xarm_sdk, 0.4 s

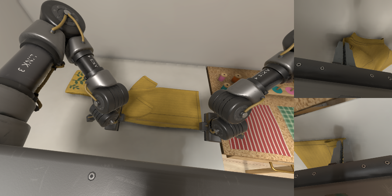R 354 -234 26, 30 0 -95, -95 1 -30, 4. L 356 168 25, 30 0 -95, 95 -1 30, 4. Base. Head 6 57. Camera 120 7 608, 54 6 -84, 10 -99 0
right.set_servo_cartesian([353.5, -234.3, 25.6, -162.5, 0.2, -90.6])
right.set_gripper_position(30)
left.set_servo_cartesian([356.4, 168.3, 25.4, 162.7, -0.1, 89.2])
left.set_gripper_position(28)
base.move(0.0, 0.0, 0.0)
head.move(6.0, 57.0)

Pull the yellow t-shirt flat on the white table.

right.set_servo_cartesian([351.0, -234.0, 22.2, -162.7, 0.1, -90.6])
right.set_gripper_position(44)
left.set_servo_cartesian([353.5, 168.9, 22.3, 162.9, -0.2, 89.2])
left.set_gripper_position(40)
